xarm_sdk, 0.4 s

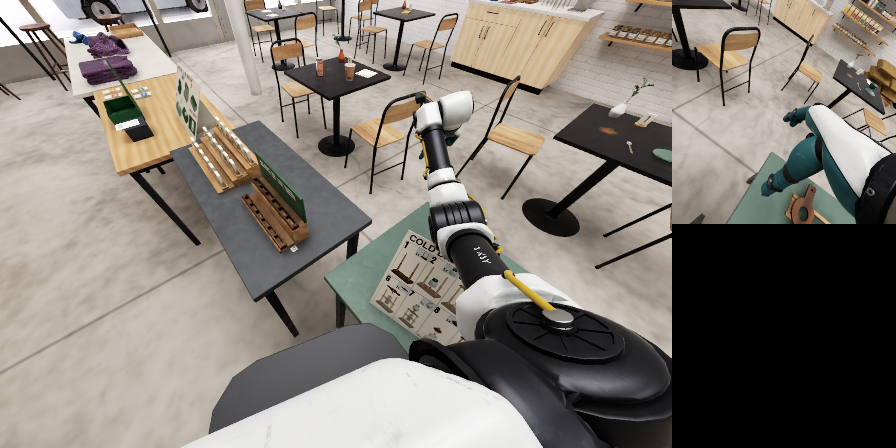R 598 -571 324, 18 9 -98, 49 -87 1, 96, tips 15 -12 123, 24 106 124, 6 106 125, -10 40 66, -21 39 59. Base. Camera 65 -31 781, 57 -21 -79, -34 -94 0
arm.set_servo_cartesian([597.9, -571.3, 323.5, 179.3, -11.8, 29.3])
arm.set_gripper_position(850)
arm.move_thumb(14.8, -12.1, 123.0)
arm.move_index(24.1, 105.7, 124.0)
arm.move_middle(6.4, 106.3, 125.1)
arm.move_ring(-9.5, 40.3, 65.9)
arm.move_little(-21.0, 38.7, 59.3)
base.move(0.0, 0.0, 0.0)

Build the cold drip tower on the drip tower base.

arm.set_servo_cartesian([559.8, -603.9, 259.6, 179.7, -8.9, 42.5])
arm.move_middle(6.5, 106.0, 125.0)
arm.move_ring(-9.6, 40.3, 66.1)
arm.move_little(-20.8, 38.7, 59.3)
base.move(0.2, 0.1, 0.0)
